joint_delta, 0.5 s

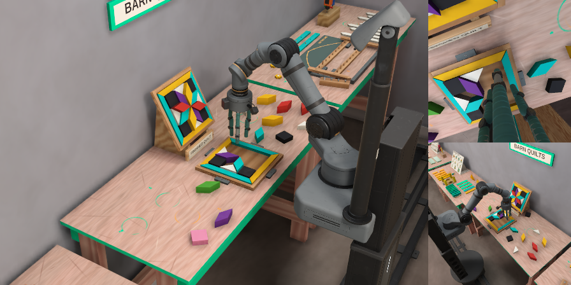R joints 43 -32 37 97 -14 54 -49, 561 -183 80, 0 0 -100, 40 -92 0, 53. Torso joints 763. Base. Camera -412 1566 1377, 44 -71 -55, -85 -53 0

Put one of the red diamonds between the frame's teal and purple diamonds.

R500500501499500501499499 B502357499
